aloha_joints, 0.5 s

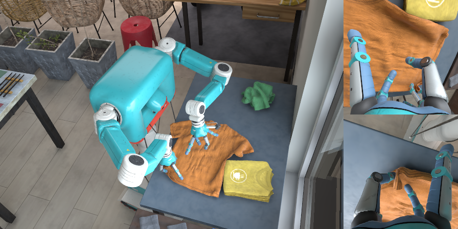R joints 92 56 -110 140 70 -61 34, 276 -198 25, 0 0 -100, 33 94 0, 28, tips 0 -21 123, 92 0 112, 0 21 123, -91 0 113. L joints 78 17 -66 101 -115 89 70, 395 -59 104, 20 -19 -96, 88 -40 26, 32, tips 0 23 123, 92 0 112, 0 -23 123, -94 0 111. Torso joints 412. Base. Camera 839 -873 1369, -40 54 -74, 87 48 -12
[1.361, 0.299, -1.156, 1.770, -2.008, 1.551, 1.229, 0.25, 0.000, 0.023, 0.123, 0.092, 0.000, 0.112, 0.000, -0.023, 0.123, -0.094, 0.000, 0.111, 1.601, 0.977, -1.914, 2.437, 1.219, -1.060, 0.595, 0.22, 0.000, -0.021, 0.123, 0.092, 0.000, 0.112, 0.000, 0.021, 0.123, -0.091, 0.000, 0.113, 0.412, 0.000, 0.000, 0.000]

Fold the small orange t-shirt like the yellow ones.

[1.321, 0.376, -1.127, 1.908, -1.898, 1.667, 1.383, 0.25, 0.000, 0.023, 0.123, 0.096, 0.000, 0.108, 0.000, -0.023, 0.123, -0.097, 0.000, 0.108, 1.601, 0.977, -1.915, 2.437, 1.219, -1.060, 0.595, 0.22, 0.000, -0.021, 0.123, 0.096, 0.000, 0.108, 0.000, 0.021, 0.123, -0.096, 0.000, 0.109, 0.412, 0.000, 0.000, 0.000]
